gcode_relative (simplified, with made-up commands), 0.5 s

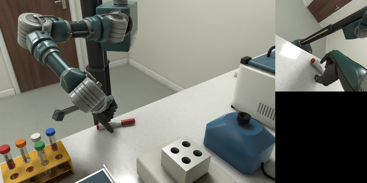R 124 -519 20, 33 16 -93, -43 90 1, 28, tips 15 17 124, 15 76 125, 6 44 74, -10 40 66, -21 39 60. Camera 340 -1102 506, -17 85 -50, 98 18 -1

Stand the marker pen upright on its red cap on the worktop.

G91 G1 X-0.1 Y0.4 Z-3.3 A-0.2 B0.0 C0.0 S27.6
